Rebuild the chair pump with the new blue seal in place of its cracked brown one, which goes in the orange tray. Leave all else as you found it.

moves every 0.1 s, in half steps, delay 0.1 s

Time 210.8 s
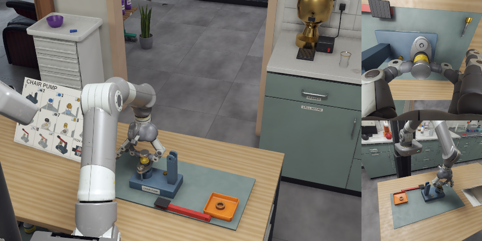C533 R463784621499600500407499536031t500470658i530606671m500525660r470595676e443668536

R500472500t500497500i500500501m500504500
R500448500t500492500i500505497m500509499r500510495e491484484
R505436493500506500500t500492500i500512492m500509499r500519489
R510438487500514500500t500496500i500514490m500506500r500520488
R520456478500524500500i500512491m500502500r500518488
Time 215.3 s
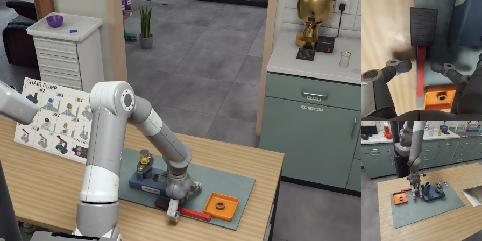C533 R497813578503600508539491592039t500467658i530624657m500529660r470625657e452664531

Rm500495500e497502503
Rt500503500m500495500
Rt500503500m500495500
Rt500503500m500495500
Rt500504500m500495500
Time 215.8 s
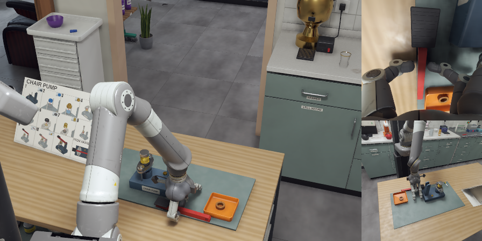C533 R497814578503600509539491592024t500473658i530624657m500521660r470625657e452665532

Rt500504500m500495500
Rt500504499m500495500
Rt500504499m500495500
Rt500504500m500501500
Rt500504500
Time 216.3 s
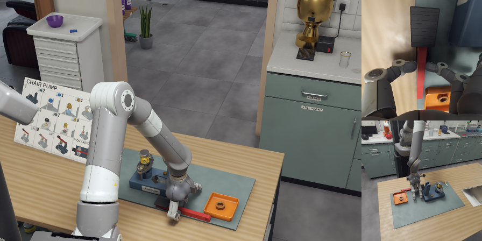C533 R497814578503600509539491592015t500478658i530624657m500516660r470625657e452665532

Rt500504500
Rt500505500
R499498502t500501499m500496498r500499501
R499488502t500505496i500494505m500488494r500495504
R501474503t500509494i500493506m500482490r500493506
R500450500t500510494i500492506m500482490r500492506
